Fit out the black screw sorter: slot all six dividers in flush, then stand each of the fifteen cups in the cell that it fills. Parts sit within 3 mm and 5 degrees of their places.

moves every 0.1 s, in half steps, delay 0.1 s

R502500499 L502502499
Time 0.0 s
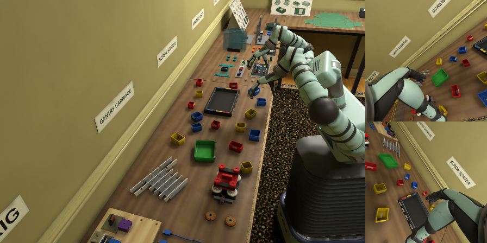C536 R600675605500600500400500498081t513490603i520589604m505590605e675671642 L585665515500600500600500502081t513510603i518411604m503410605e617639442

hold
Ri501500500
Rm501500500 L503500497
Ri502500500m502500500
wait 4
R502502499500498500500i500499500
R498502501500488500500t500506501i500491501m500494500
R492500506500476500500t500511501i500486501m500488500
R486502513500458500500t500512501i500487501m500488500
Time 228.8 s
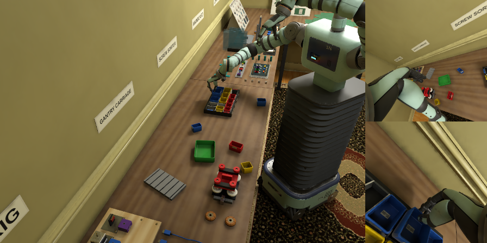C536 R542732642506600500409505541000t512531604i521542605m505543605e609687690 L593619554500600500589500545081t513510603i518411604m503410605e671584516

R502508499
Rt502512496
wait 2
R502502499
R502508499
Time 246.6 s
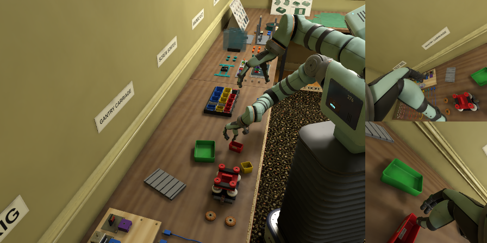C536 R554732522500600500416500554016t512525604i520554605m506554605e614704571 L560619462500600500598500520081t513510603i518411604m503410605e625584404

R502508499
R502514499
R504524501
R504530501t500502500i500499500m500497500e498494508
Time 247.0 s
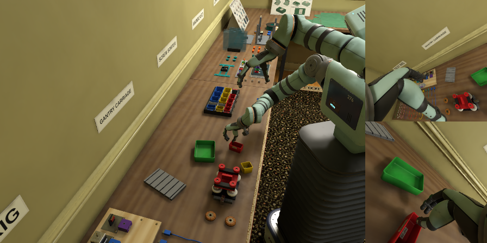C536 R554734522500600500416500554016t512525604i520554605m506554605e614704571 L560619462500600500598500520081t513510603i518411604m503410605e625584404

R504526501t500504500i500497500m500495500e496494505
R504516499i500497500m500495500e499498502
R504508499t500504500i500496500m500495500
Rt500504500i500496500m500495500
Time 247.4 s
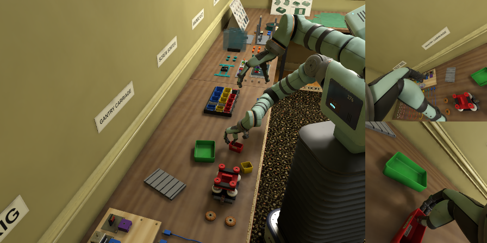C536 R555739522500600500416500554009t513528604i520551605m506549605e615703573 L560619462500600500598500520081t513510603i518411604m503410605e625584404

Rt500504500i500496500m500495500
Rt500504500i500496500m500495500
Rt500501500i500496500m500499499
R501500498t500499500i500496500m500500499
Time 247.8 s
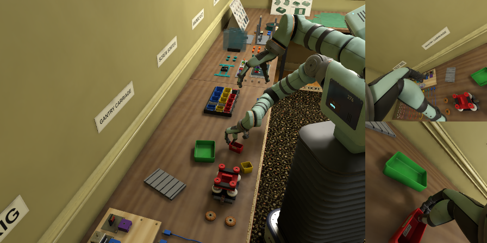C536 R555739522500600500416500554001t513532605i520546605m506544606e615703573 L560619462500600500598500520081t513510603i518411604m503410605e625584404

R501498498500502500500t500503499i500499500m500497499
R502488499t501508498i500499499m499495499
R502474501500500500500t501512496i499498498m499494497
R502454501t501513496i499496498m499494497
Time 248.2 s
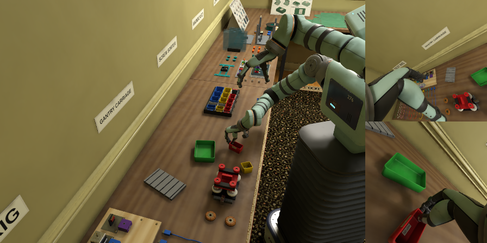C536 R555737522500600500416500555000t513532605i520545605m505543606e615704572 L560619462500600500598500520081t513510603i518411604m503410605e625584404

R501438504500502500500e493502488
R498442527500508500500t501511496
R493456552500514500500
R490476583500522500500
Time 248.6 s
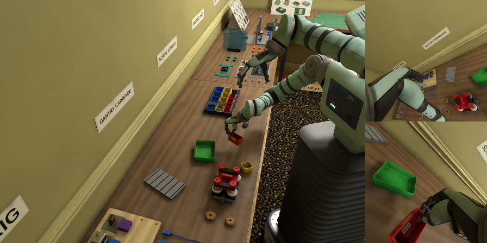C536 R554724526500600499418500558000t513533605i520545605m505543605e615704571 L560619462500600500598500520081t513510603i518411604m503410605e625584404

R487494609502528501500e519482549
R486500619502530501500e518472558
R485500621502532501500e520470554
R490500620502532501500
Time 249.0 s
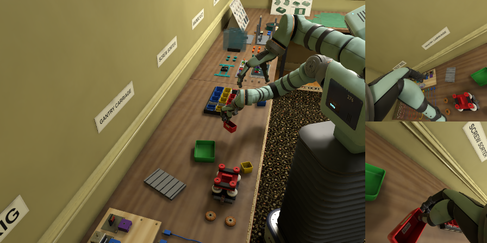C536 R551722550500600499432501574000t513533604i520545605m505543605e619701581 L560619462500600500598500520081t513510603i518411604m503410605e625584404

R497500618502532501500
R516500615502532501500
R536500613502534501500
R549500604502534501500e551480540
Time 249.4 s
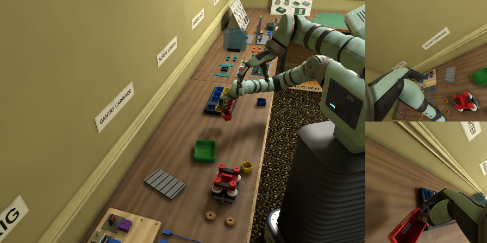C536 R552722577500600499453500588000t513533604i520545605m505543605e626695591 L560619462500600500598500520081t513510603i518411604m503410605e625584404

R556502600501532498500
R559500603501532498500
R560500607502534501500
R555502610502534501500
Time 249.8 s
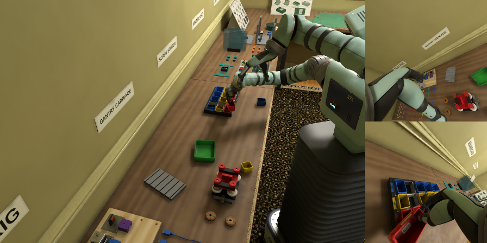C536 R564722600500600499476501597000t513533604i520545605m505543605e639691600 L560619462500600500598500520081t513510603i518411604m503410605e625584404

R548502614502534499500
R538500618502536499500
R532500618502536499500t500510496
R528502619502536499500
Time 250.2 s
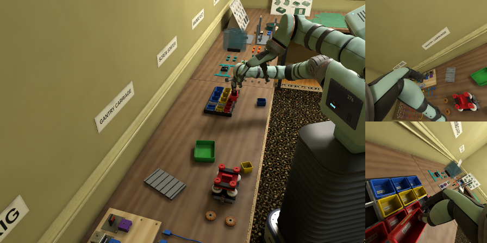C536 R573722626500600499503501600000t513533604i520545605m505543605e648686604 L560619462500600500598500520081t513510603i518411604m503410605e625584404

R526504616502536501500
R524510601502530501500
R521516579502522499500
R514520546502514501500
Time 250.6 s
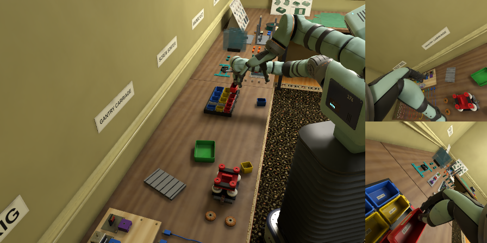C536 R579723650500600499527501596000t513533604i520545605m505543605e645682606 L560619462500600500598500520081t513510603i518411604m503410605e625584404

R506520516502506501500
R503514503
hold
hold
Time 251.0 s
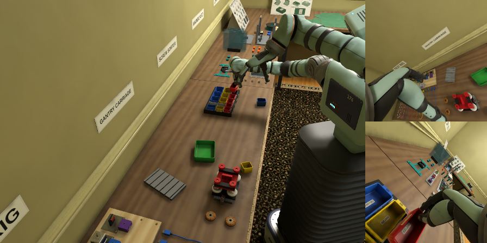C536 R580726655500600500531500595000t513533604i520545605m505543605e643682606 L560619462500600500598500520081t513510603i518411604m503410605e625584404

hold
R501504498496492501500
R500506500492486500500
R501508502491482502500
R502508501491482502500
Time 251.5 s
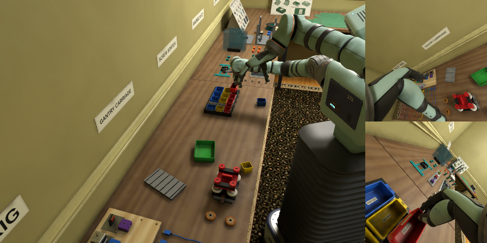C536 R579727655501600497526503596000t513533604i520545605m505543605e644681606 L560619462500600500598500520081t513510603i518411604m503410605e625584404

R502510499
R501514498
R501514498
R502512499
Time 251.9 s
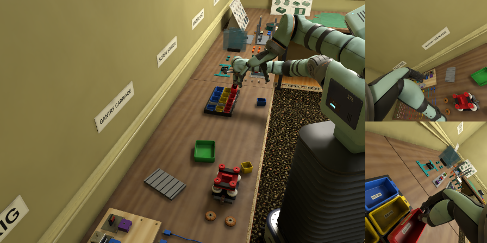C536 R579730655501600493518507598000t513533604i520545605m505543605e645681606 L560619462500600500598500520081t513510603i518411604m503410605e625584404

R502512499t499510497m499493497
R502512499
hold
hold
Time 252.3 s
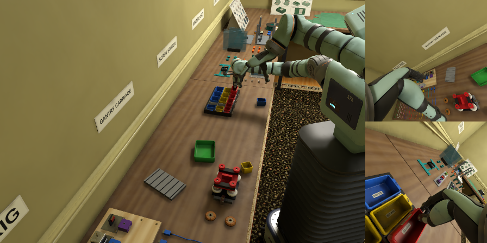C536 R579732655501600493519507598000t512532605i520545605m505542605e644682606 L560619462500600500598500520081t513510603i518411604m503410605e625584404

hold
hold
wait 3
R503492497
R503482497
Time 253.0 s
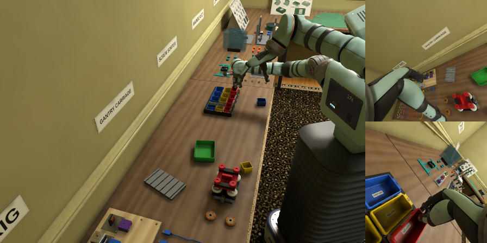C536 R579732655501600493519507598000t512532605i520545605m504542605e644682606 L560619462500600500598500520081t513510603i518411604m503410605e625584404

R502480499e502486507
R502482499
R501488498
hold
